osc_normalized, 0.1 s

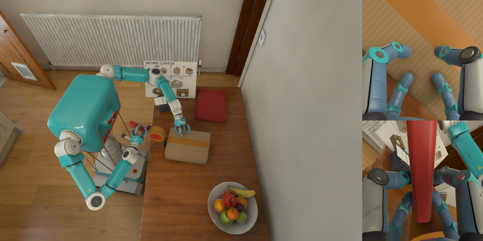R 327 10 953, 4 100 -3, 97 -4 22, 28, tips 0 -21 120, 20 0 121, 0 20 121, -22 0 121. L 600 67 886, 35 -37 -86, -7 -93 37, 42, tips 0 28 123, 28 0 123, 0 -27 123, -28 0 123. Base. Camera 700 -659 2129, -9 55 -83, 98 18 1

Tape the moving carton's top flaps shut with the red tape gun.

[0.065, 0.003, 0.055, 0.000, 0.096, -0.005, 0.79, 0.000, 0.000, 0.000, 0.000, 0.000, 0.000, 0.000, 0.000, 0.000, 0.000, 0.000, 0.000, 0.000, 0.000, 0.000, 0.000, 0.000, 0.000, 0.03, 0.000, 0.000, 0.000, 0.000, 0.000, 0.000, 0.000, 0.000, 0.000, 0.000, 0.000, 0.000, 0.000, 0.000, 0.000]
